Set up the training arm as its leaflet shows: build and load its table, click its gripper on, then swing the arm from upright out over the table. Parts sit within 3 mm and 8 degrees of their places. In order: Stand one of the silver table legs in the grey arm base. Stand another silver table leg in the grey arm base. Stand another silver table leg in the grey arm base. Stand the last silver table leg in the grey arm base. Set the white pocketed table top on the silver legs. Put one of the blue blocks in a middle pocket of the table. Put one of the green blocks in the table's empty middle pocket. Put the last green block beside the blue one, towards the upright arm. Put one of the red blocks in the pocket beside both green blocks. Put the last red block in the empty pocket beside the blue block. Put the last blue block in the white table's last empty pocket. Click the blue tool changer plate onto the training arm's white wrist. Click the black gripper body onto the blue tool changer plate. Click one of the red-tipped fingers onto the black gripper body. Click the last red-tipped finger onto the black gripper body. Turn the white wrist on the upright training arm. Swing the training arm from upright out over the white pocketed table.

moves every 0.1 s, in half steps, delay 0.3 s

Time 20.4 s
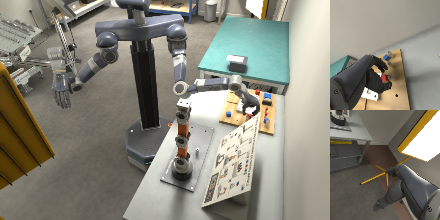C542 R362680476500600500518500402096t515488623i521606624m504606625r487607622l472604602e345696537 L611722482500600499400500501034t515478624i523428625m507429626r490460566l479461559e515696508

L500526503t500496500i500504500m500506500
Lt500496500i500504500m500506499
L501502502t500496500i500504500m500506499
Lt500496500i500504500m500506500
Lt499500500i500504500m499500500
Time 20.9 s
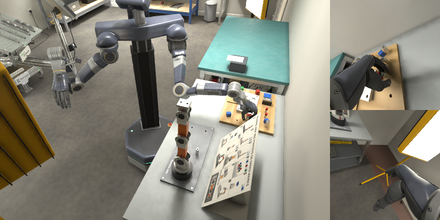C542 R362680476500600500518500402096t515488623i521606624m504606625r487607622l472604602e345696537 L611733482500600500400500500019t515471624i523435625m507439626r490460566l479461559e514700511

Li500505500
Li500505500m500499499
Li500505500
Li500505500
Lt501494499i500501499m500502499
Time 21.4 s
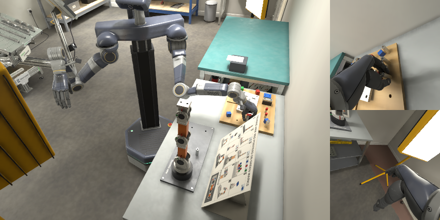C542 R362680476500600500518500402096t515488623i521606624m504606625r487607622l472604602e345696537 L611733482500600500400500500012t515469625i523441625m506442626r490460566l479461559e515700511

Lt501491498i499501499m500503499r500500497l500499498
Lt501493498i499500499m500502499l501500497
Li499503499m500503499r500500497l501500497
L501496502t500494499m499505499r500500497l501500498
L501482502l500499498
